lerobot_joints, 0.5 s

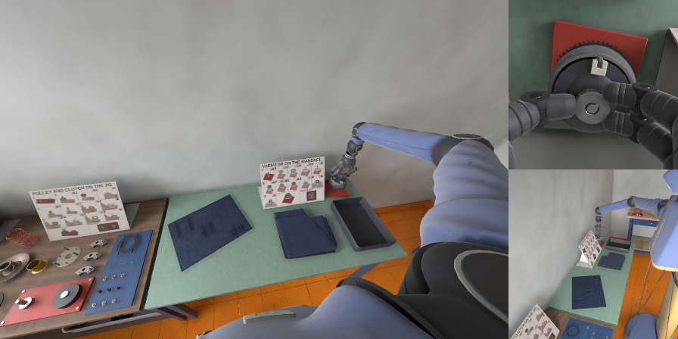R joints 70 64 -92 59 -69 1 3, 725 -809 903, 0 -1 -100, 12 99 -1, 23, tips 0 -27 159, 15 17 160, -15 20 160. Torso joints 914. Base. Camera 135 -35 1734, 69 -21 -69, -29 -96 -1
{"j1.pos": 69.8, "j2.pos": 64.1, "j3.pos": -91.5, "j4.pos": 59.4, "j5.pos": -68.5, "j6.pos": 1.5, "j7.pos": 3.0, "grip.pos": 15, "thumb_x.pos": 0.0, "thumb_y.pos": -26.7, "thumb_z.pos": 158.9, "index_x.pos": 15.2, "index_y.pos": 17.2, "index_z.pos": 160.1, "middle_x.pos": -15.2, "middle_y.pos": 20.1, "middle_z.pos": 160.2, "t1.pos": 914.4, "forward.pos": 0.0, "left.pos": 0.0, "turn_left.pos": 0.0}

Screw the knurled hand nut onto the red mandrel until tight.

{"j1.pos": 64.8, "j2.pos": 63.4, "j3.pos": -82.2, "j4.pos": 57.4, "j5.pos": -71.8, "j6.pos": -2.0, "j7.pos": 58.0, "grip.pos": 5, "thumb_x.pos": 0.0, "thumb_y.pos": -20.4, "thumb_z.pos": 156.4, "index_x.pos": 15.2, "index_y.pos": 12.9, "index_z.pos": 158.1, "middle_x.pos": -15.2, "middle_y.pos": 13.7, "middle_z.pos": 157.9, "t1.pos": 914.7, "forward.pos": 0.0, "left.pos": -0.1, "turn_left.pos": 0.0}
